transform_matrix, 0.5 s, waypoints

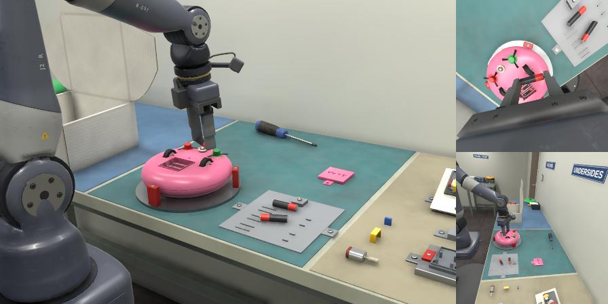R 410 -61 124, 9 -2 -100, -42 -91 -2, 49. Base. Camera -317 -677 464, 74 57 -36, 59 -80 -5
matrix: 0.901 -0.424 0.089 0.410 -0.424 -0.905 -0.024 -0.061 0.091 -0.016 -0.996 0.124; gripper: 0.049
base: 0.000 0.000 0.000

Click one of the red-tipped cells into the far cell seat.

matrix: 1.000 0.005 -0.002 0.403 0.005 -1.000 0.004 -0.009 -0.002 -0.004 -1.000 0.099; gripper: 0.039
